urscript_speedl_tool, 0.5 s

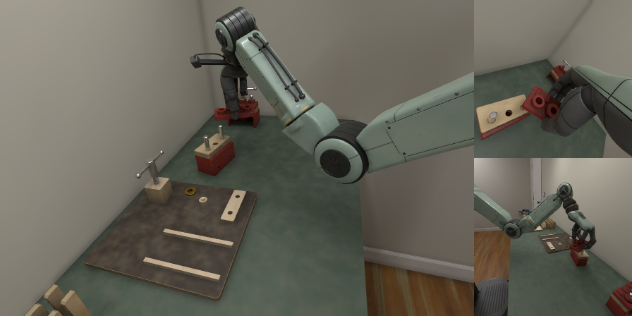R -38 306 747, 1 100 1, -9 -1 100, 51, tips 19 22 149, 31 93 150, 8 93 150, -13 51 67. Base. Camera 1302, -5 54 84, 100 9 0

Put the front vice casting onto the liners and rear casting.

speedl(in_tool([0.060, -0.012, -0.008, -0.01, 0.03, -0.71]), a=5)
rq_move(173)
set_thumb([0.000, 0.000, 0.000])
set_index([0.000, 0.000, 0.000])
set_middle([0.000, 0.000, 0.000])
set_ring([0.000, 0.000, 0.000])
set_base([0.000, 0.000, 0.000])
